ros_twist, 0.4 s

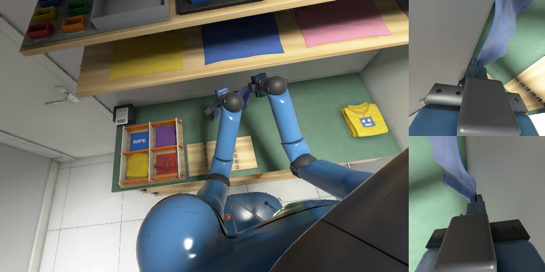R 665 -55 285, 65 17 -74, 72 19 67, 2. L 621 108 285, 64 17 -75, -72 -19 -67, 2. Base. Camera 112 146 1044, 39 6 -92, -10 -99 -11

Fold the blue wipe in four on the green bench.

right_twist: {linear: {x: 0.000, y: 0.000, z: 0.000}, angular: {x: 0.00, y: 0.00, z: 0.00}}
right_gripper: {position: 0.005}
left_twist: {linear: {x: 0.000, y: 0.000, z: 0.000}, angular: {x: 0.00, y: 0.00, z: 0.00}}
left_gripper: {position: 0.003}
cmd_vel: {linear: {x: 0.000, y: -0.231}, angular: {z: 0.003}}
